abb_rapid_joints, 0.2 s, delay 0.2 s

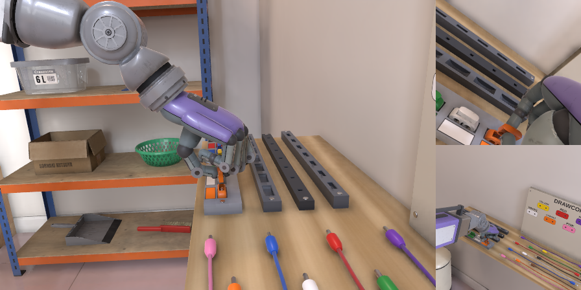R joints -16 72 49 -3 -34 10, 640 188 33, 0 6 -100, 99 16 1, 0, tips 17 38 103, 19 56 103, 7 34 77, -8 29 70, -17 31 62. Torso joints 697. Base. Camera 740 -242 212, -22 94 -28, 98 21 -5
MoveAbsJ [-16.3,71.9,49.5,-2.6,-34.5,10.2], vmax, fine, tool0;
g_MoveTo 0.0;
Set_thumb [17.5,38.0,103.4];
Set_index [19.3,56.4,103.1];
Set_middle [6.5,33.5,76.8];
Set_ring [-8.2,29.3,70.0];
Set_little [-17.2,30.8,62.2];
Set_torso [696.5];
Set_base [0.0,0.0,0.0];

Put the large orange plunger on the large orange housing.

MoveAbsJ [-16.1,72.6,62.2,-1.4,-39.4,9.3], vmax, fine, tool0;
Set_thumb [18.5,41.0,102.4];
Set_index [19.7,54.7,102.3];
Set_middle [6.4,33.5,77.1];
Set_ring [-8.4,29.3,68.8];
Set_little [-16.5,31.1,63.0];
Set_base [0.1,0.0,0.0];
